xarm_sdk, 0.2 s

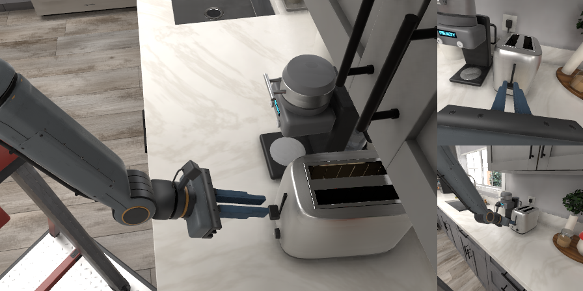R 552 395 117, 60 65 -47, 74 -68 0, 17. Camera 707 33 862, -34 48 -81, 81 58 0
arm.set_servo_cartesian([552.3, 395.3, 117.1, -179.8, -62.2, 47.2])
arm.set_gripper_position(113)

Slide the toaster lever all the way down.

arm.set_servo_cartesian([525.7, 367.8, 142.5, -180.6, -59.1, 47.4])
arm.set_gripper_position(379)
